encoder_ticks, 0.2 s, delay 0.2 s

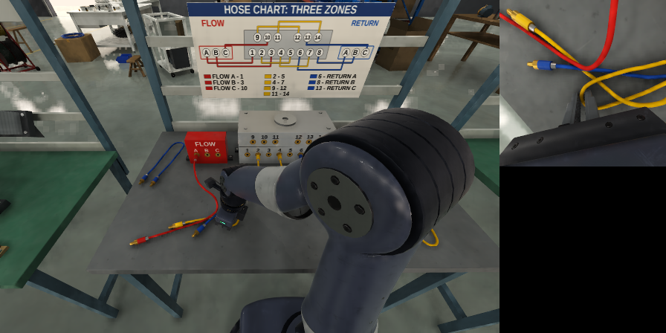R joints -33 19 109 10 43 -45, 359 224 14, 6 19 -98, 94 -33 0, 11. Torso joints 405. Base. Head 0 44. Camera 23 154 585, 72 0 -69, 0 -100 0
1677,2266,3288,2166,2541,1537,11,405,0,0,2048,2047,2544

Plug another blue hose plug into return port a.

1677,2266,3288,2168,2541,1535,0,405,0,0,2048,2046,2545
